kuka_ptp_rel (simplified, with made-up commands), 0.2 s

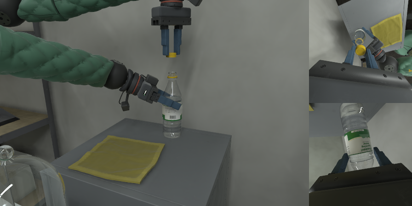R joints 53 -18 -71 30 -22 -50 89, 1014 274 118, 89 -8 -46, 8 100 0, 76. L joints 57 20 -38 59 43 -101 130, 1006 274 278, 0 0 -100, -93 -36 0, 30. Torso joints 870. Camera 815 -400 327, 19 94 -29, 98 -20 -2

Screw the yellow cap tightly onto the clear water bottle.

R: PTP_REL {A1 0.00, A2 0.00, A3 0.01, A4 0.05, A5 0.01, A6 -0.06, A7 -0.04}
L: PTP_REL {A1 -0.04, A2 -0.01, A3 0.00, A4 0.06, A5 -0.05, A6 0.01, A7 0.17}
L: GRIP(24.2)
